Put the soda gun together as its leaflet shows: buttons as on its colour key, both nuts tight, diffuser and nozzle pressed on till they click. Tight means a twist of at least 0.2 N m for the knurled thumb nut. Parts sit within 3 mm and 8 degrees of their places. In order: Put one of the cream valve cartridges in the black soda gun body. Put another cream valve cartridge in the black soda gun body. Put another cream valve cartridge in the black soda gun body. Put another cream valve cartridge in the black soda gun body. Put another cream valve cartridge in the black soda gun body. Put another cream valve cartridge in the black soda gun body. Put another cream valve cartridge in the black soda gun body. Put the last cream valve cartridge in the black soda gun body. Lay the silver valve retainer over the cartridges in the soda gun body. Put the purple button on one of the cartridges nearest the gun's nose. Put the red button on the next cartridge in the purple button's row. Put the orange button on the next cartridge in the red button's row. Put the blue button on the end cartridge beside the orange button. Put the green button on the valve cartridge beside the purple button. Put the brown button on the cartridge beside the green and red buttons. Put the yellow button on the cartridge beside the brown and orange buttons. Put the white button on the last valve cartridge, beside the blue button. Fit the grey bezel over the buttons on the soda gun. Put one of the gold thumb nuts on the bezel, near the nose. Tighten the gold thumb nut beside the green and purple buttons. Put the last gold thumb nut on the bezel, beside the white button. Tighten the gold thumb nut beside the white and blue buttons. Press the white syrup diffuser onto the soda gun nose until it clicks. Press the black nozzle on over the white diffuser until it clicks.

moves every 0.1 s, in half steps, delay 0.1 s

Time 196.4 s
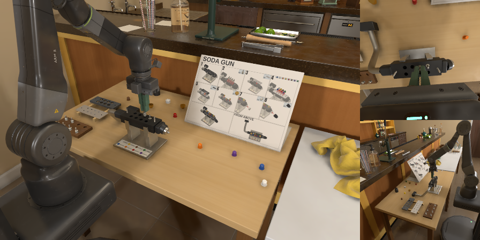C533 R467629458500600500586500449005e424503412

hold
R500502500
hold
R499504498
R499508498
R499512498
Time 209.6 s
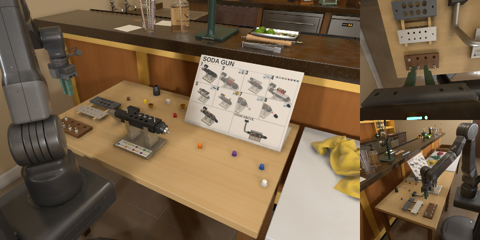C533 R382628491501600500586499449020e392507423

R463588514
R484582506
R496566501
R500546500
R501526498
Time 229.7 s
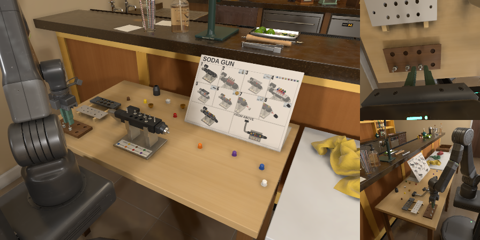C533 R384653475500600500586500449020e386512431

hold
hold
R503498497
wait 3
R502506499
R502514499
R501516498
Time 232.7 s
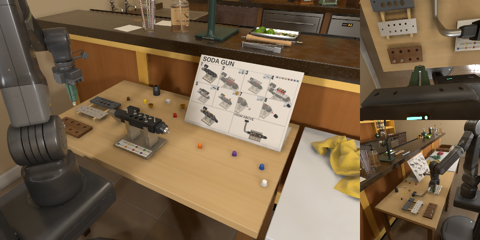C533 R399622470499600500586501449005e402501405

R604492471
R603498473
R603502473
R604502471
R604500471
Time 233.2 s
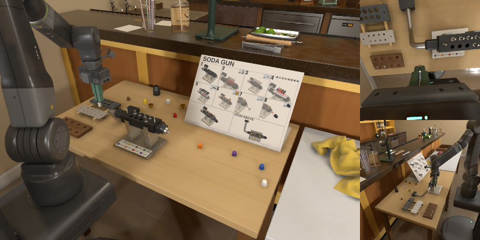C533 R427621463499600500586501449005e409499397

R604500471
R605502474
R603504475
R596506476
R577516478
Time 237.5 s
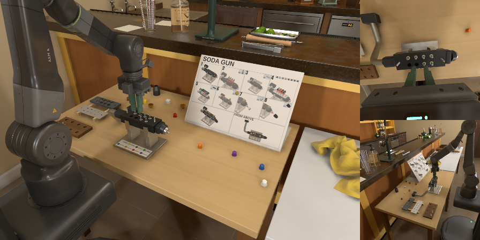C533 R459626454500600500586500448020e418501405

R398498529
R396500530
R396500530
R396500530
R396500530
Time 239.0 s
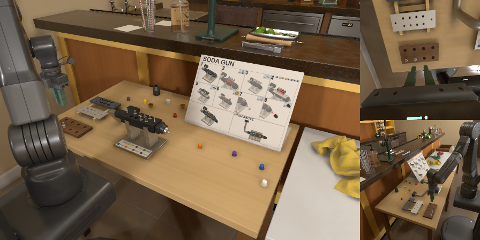C533 R379634479501600499586499449020e391506419

R491572504
R498554501
R501536498
R502518499
hold
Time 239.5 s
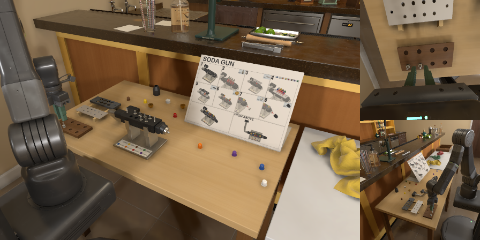C533 R375652480500600499586499449020e382514433

hold
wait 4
R503498497
hold
hold
hold
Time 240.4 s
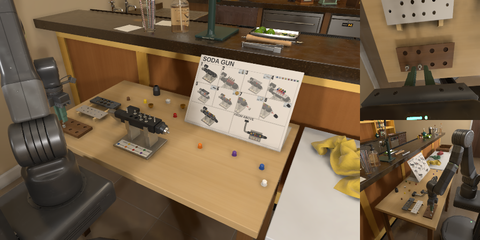C533 R375652480500600500586500449020e382514433

R500506500
R500514500
R501516498
R502514499
R502508499
hold
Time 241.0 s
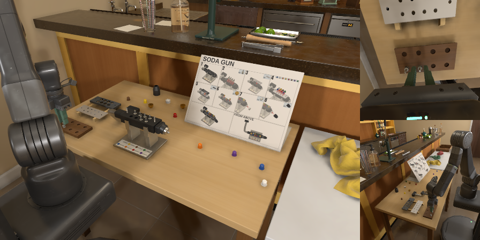C533 R375656480500600500586500449020e381516436

R501498498
hold
R501498498502500501481
hold
hold
hold
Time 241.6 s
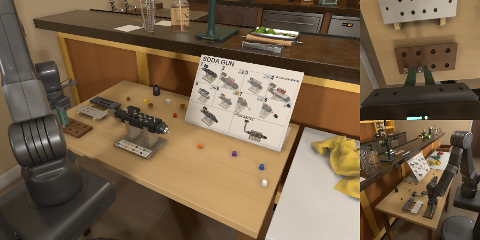C533 R375656480500600500586500449014e381516436

hold
hold
R502496499
R502482499
R502462499
R505440497
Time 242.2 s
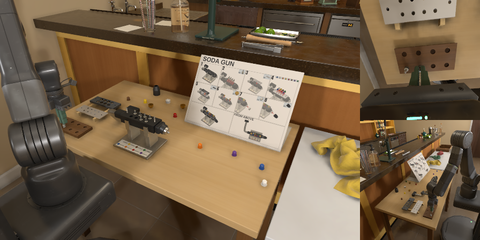C533 R375654480500600500586500449005e381515434

R507422496
R519408493
R534404489
R556412485498500499500
R573426479
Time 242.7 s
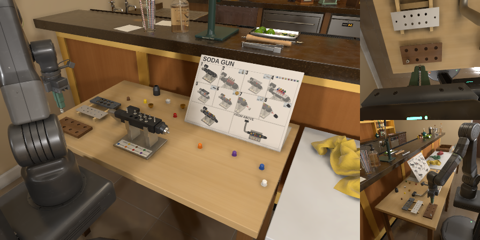C533 R380633478500600501586501449005e392505417

R588450475
R599472472
R604490471
R604498470
R606500470
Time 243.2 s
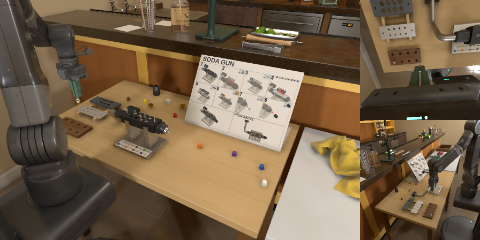C533 R404621472499600500586501449005e404500403

R607500468
R606502470
R606502470
R606502470
R606502470
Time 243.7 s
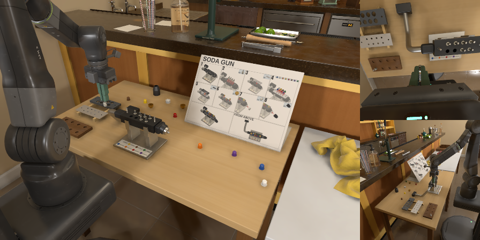C533 R432621464499600500586501449005e410499399

R602504471
R593508474
R568520482
R540532491
R518534497
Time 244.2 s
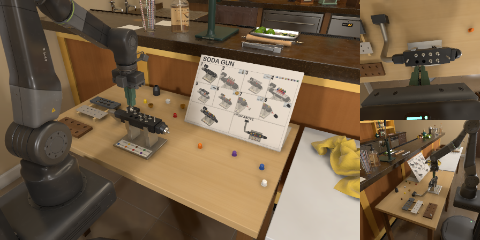C533 R457623456499600500586501449005e417500403

R504526499
R499514498
hold
hold
R500500500
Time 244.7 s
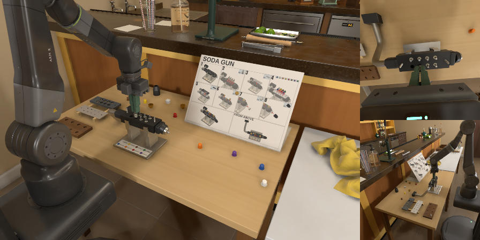C533 R459628456500600500586500449005e419502407

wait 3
R498500499
hold
R500500500
hold
hold
R498500499
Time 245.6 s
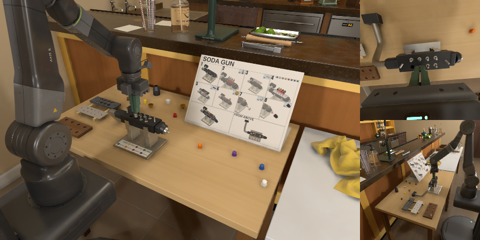C533 R459629456500600500586500449005e420502408

R498504499
R501506498
R501508498
R500510500
R500514500
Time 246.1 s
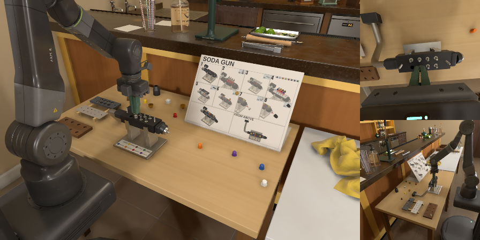C533 R459630456500600500586500449005e420502409

R500516500
R500516500
hold
hold
R500502500500500500515
hold
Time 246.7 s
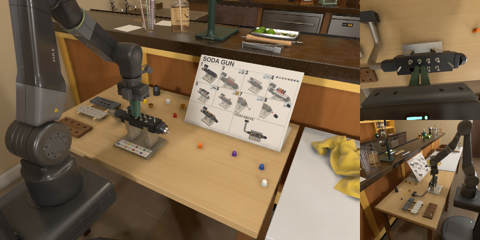C533 R459633456500600500586500449005e421503412

hold
hold
R499496498
R499482498
R496468501
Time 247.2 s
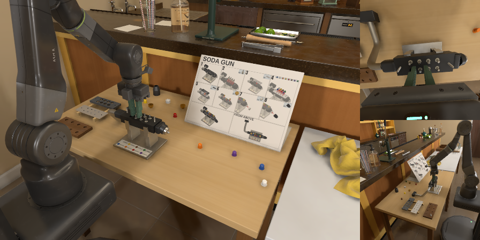C533 R459633456500600499586500449020e421503412

R482462505
R464464510
R437478517
R414492525
R404498529
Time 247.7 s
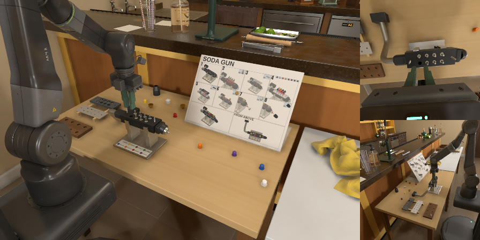C533 R451625459500600500586500449020e416501404

R402500530
R402500528
R401500528
R400500530
R401500532
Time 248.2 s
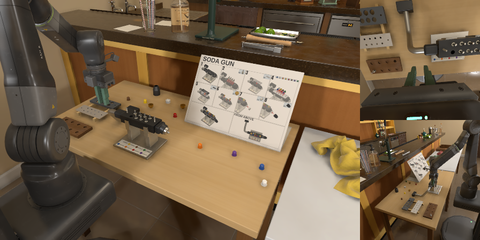C533 R424625467501600499586499449020e408500404

R402500530
R402500530
R402500530
R402500530
R402504530
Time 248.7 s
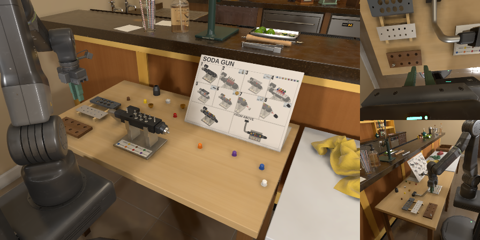C533 R397625475501600499586499449020e401502409

R402510530
R409528528
R421550523
R441572518
R463584512
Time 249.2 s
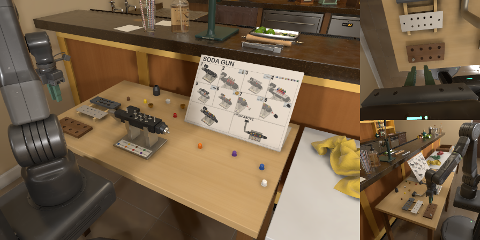C533 R372631483501600499586499449020e388507420

R482578505
R494566500
R498548499
R500532500
R502516499
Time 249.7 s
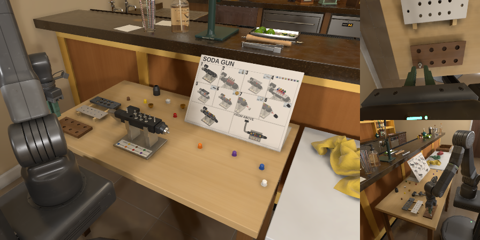C533 R366650485500600499586500449020e378516434

hold
hold
hold
R500500500
hold
R501506498
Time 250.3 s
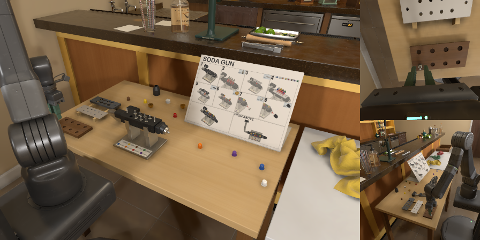C533 R366653485500600500586500449020e378517435

R501512498
R501514498
R500514500
hold
R502502499
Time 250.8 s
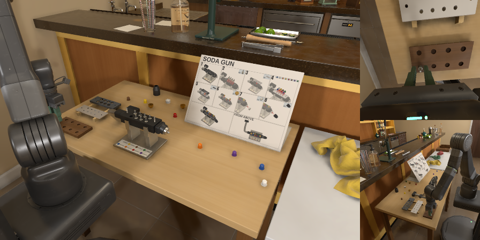C533 R366656485500600499586500449020e376518437

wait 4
R501498498
hold
hold
hold
R502498499502500501481
hold
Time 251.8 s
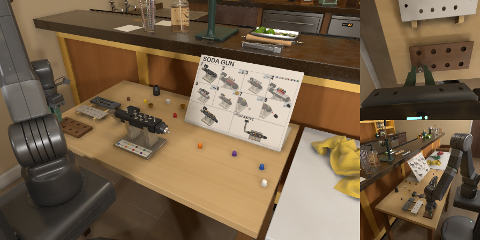C533 R366656485500600500586500449020e376518437

hold
hold
hold
hold
hold
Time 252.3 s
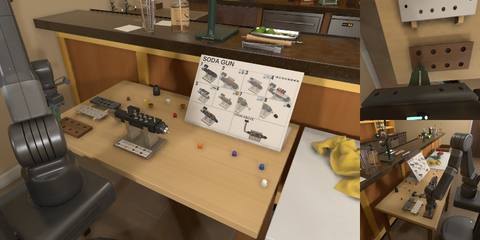C533 R367656485500600500586500449005e376518437

hold
R501490498
R501474498
R502454499
R505436497
R512420495
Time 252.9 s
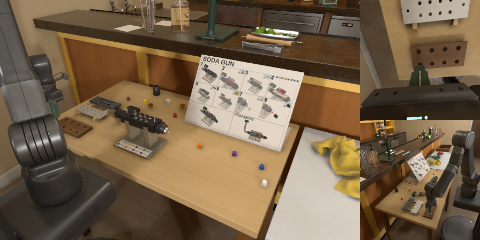C533 R367649485500600500586501449005e379515434

R521408493
R537408488
R555418482
R573434479
R584454474
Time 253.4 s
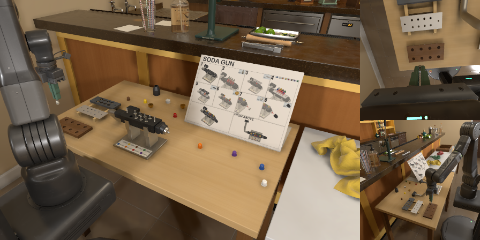C533 R377626482499600501586501449005e391505417

R593474473
R598490470
R600498470
R602500471
R602500471499500498500
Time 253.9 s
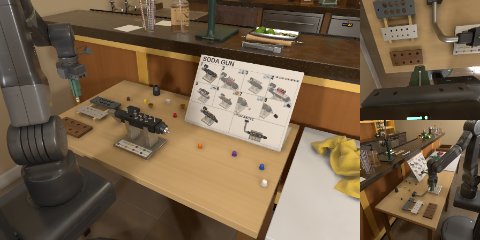C533 R402621474499600500586501449005e403501405

R600500470
R600500470
R600502470
R600502470
R602500471
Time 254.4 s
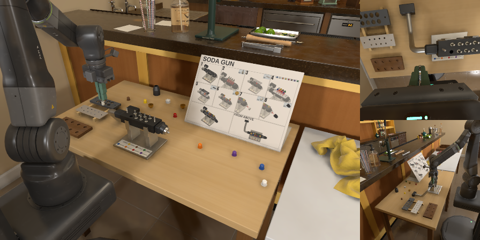C533 R430621466499600500586501449005e409500401

R598502472
R591506474
R572514481
R545526488
R521532493
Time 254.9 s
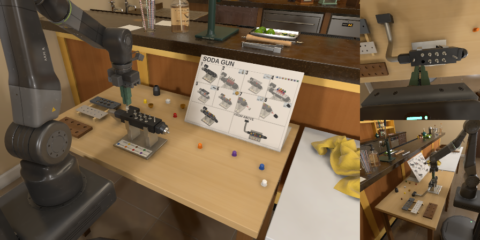C533 R453623459499600500586501449005e415500403

R507530498
R502520501
R500508500
hold
hold
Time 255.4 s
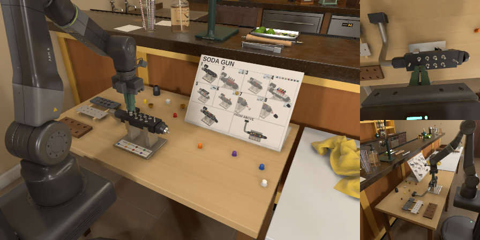C533 R454628459500600500586500449005e418502408

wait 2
R500502500
R500504500
R500506500
R498508499
R498510499
